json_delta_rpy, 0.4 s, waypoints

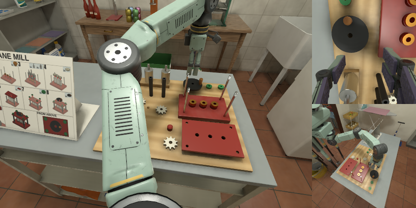R 774 -265 153, -1 -1 -100, -96 29 0, 60. Base. Head -10 45. Camera 236 -14 494, 70 -12 -70, -17 -99 0

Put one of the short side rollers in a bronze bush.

{"arm": {"position": {"x": 73.4, "y": 99.2, "z": -17.8}, "rotation": {"roll": 0.2, "pitch": -0.4, "yaw": 0.1}}, "base": {"forward": -0.1, "left": 0.2, "turn_left": 0.0}}
